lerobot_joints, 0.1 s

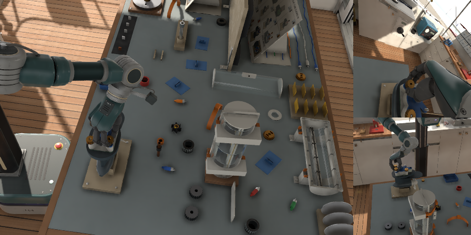R joints 106 54 -126 87 -94 102 -22, 492 -404 246, 0 -1 -100, -61 -79 1, 17, tips 15 31 125, 24 63 126, 6 63 125, -10 42 56, -22 42 51. Torso joints 830. Camera 596 -1042 1163, 9 62 -78, 100 -3 9
{"j1.pos": 106.4, "j2.pos": 53.6, "j3.pos": -126.3, "j4.pos": 87.3, "j5.pos": -93.8, "j6.pos": 102.5, "j7.pos": -22.2, "grip.pos": 18, "thumb_x.pos": 14.5, "thumb_y.pos": 30.8, "thumb_z.pos": 124.6, "index_x.pos": 23.8, "index_y.pos": 63.0, "index_z.pos": 125.6, "middle_x.pos": 5.6, "middle_y.pos": 62.8, "middle_z.pos": 125.2, "ring_x.pos": -9.8, "ring_y.pos": 42.2, "ring_z.pos": 56.0, "little_x.pos": -21.8, "little_y.pos": 41.8, "little_z.pos": 50.6, "t1.pos": 829.9}

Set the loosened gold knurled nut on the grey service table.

{"j1.pos": 109.0, "j2.pos": 54.3, "j3.pos": -125.6, "j4.pos": 88.4, "j5.pos": -93.5, "j6.pos": 105.0, "j7.pos": -23.5, "grip.pos": 2, "thumb_x.pos": 16.1, "thumb_y.pos": 48.8, "thumb_z.pos": 119.3, "index_x.pos": 22.1, "index_y.pos": 52.9, "index_z.pos": 122.5, "middle_x.pos": 5.5, "middle_y.pos": 55.2, "middle_z.pos": 122.3, "ring_x.pos": -9.9, "ring_y.pos": 43.1, "ring_z.pos": 55.6, "little_x.pos": -21.2, "little_y.pos": 41.0, "little_z.pos": 51.0, "t1.pos": 830.0}
